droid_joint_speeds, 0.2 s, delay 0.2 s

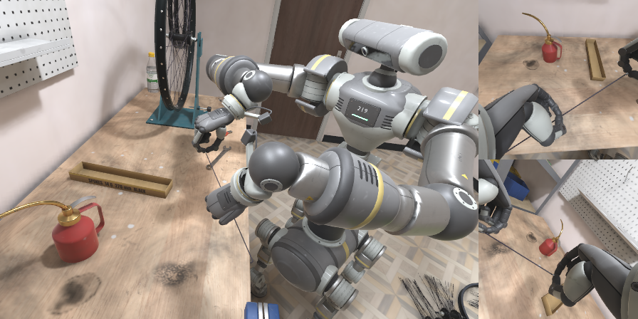R joints 104 52 -81 122 -133 94 -100, 605 -188 1087, 15 -9 -98, 95 -26 17, 0, tips 15 31 90, 17 43 91, 6 37 55, -8 35 49, -18 35 44. L joints 95 16 -70 67 94 -79 39, 645 -54 1046, -58 -32 -75, -79 42 44, 0, tips 14 -33 90, 16 -43 91, 6 -37 57, -8 -34 51, -18 -34 47. Torso joints 223. Camera 938 215 1413, -64 -55 -54, -71 69 13

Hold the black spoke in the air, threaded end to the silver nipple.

[0.00, -0.01, 0.00, -0.01, 0.00, 0.00, 0.00, 1.00, 0.000, 0.000, 0.000, 0.000, 0.000, 0.000, 0.000, 0.000, 0.000, 0.000, 0.000, 0.000, 0.000, 0.000, 0.000, 0.00, 0.00, 0.00, 0.00, 0.00, 0.00, 0.00, 1.00, 0.000, 0.000, 0.000, 0.000, 0.000, 0.000, 0.000, 0.000, 0.000, 0.000, 0.000, 0.000, 0.000, 0.000, 0.000, 0.000]
